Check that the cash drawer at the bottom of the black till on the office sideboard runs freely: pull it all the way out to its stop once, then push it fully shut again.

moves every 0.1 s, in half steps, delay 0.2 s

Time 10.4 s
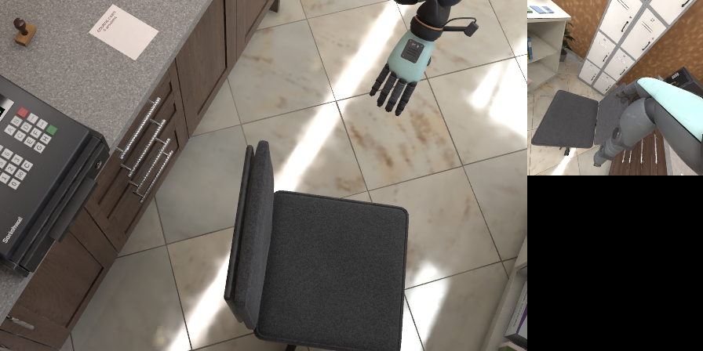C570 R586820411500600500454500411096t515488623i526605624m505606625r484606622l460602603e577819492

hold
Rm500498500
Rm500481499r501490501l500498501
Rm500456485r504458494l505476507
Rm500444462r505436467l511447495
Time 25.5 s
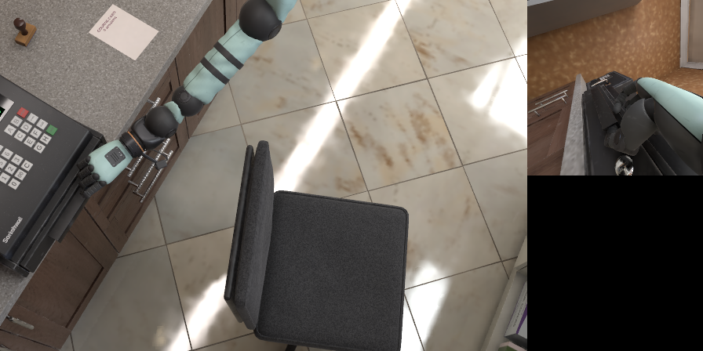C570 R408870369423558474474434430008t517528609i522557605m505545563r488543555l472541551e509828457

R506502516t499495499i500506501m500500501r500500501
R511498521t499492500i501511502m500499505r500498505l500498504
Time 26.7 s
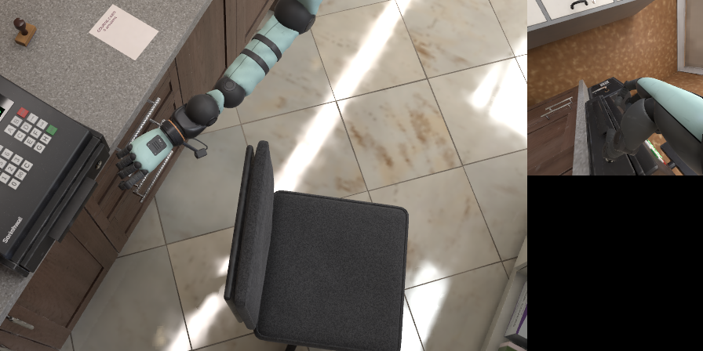C570 R433863374423559475473435429028t516517608i524576609m505543574r489540566l473537559e530843470

hold
hold
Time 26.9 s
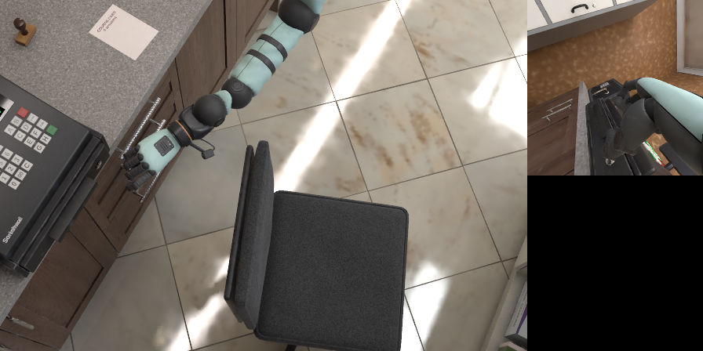C570 R436863373423559475473435429028t516517608i524576609m505543574r489540566l473537559e532844471

hold
hold
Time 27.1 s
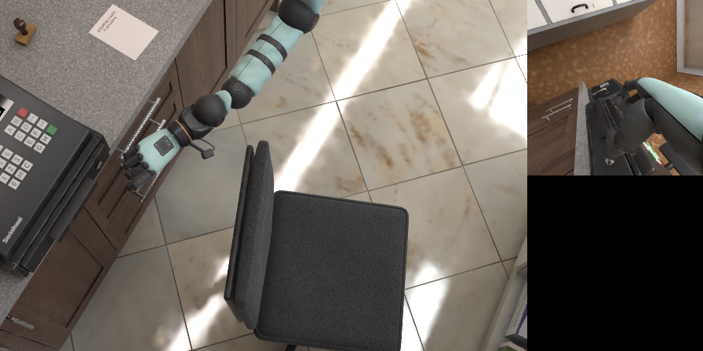C570 R436862373423559475473435429028t516517608i524576609m505543574r489540566l473537559e532844471

hold
hold
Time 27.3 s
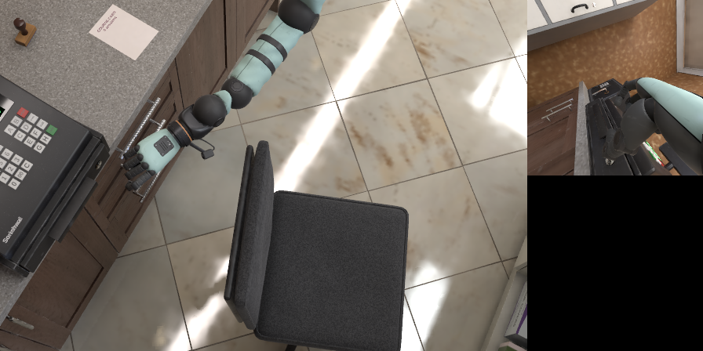C570 R436862373423559475473435429028t516517608i524576609m505543574r489540566l473537559e532844471

hold
hold
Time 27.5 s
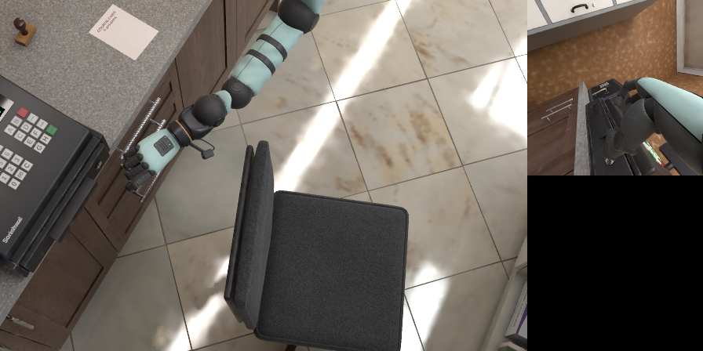C570 R436862373423559475473435429028t516517608i524576609m505543574r489540566l473537559e532844471

hold
hold
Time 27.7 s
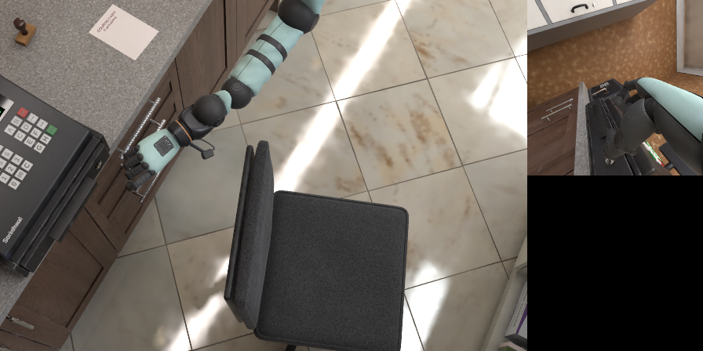C570 R436862373423559475473435429028t516517608i524576609m505543574r489540566l473537559e532844471

done
